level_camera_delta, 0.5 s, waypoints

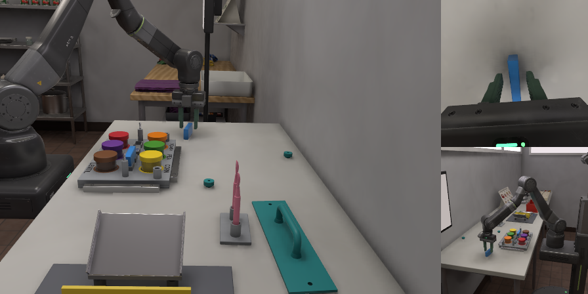R -100 369 1276, 0 100 0, 99 0 -11, 40. Base. Camera 1268, 1 33 94, 100 -4 0

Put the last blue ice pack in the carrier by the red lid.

R500504499500498500473 B500500500
